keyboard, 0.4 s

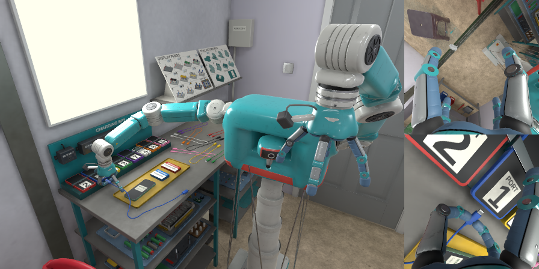R -462 708 980, -11 98 19, 57 -10 82, 7, tips 0 -10 110, 98 0 106, 0 10 110, -98 0 107. L 215 255 390, -1 100 0, -84 -1 54, 126, tips 0 73 123, 73 0 123, 0 -73 123, -73 0 123. Base. Camera 741, -1 42 91, 100 2 0

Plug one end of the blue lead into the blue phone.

R> a5 w6 x7
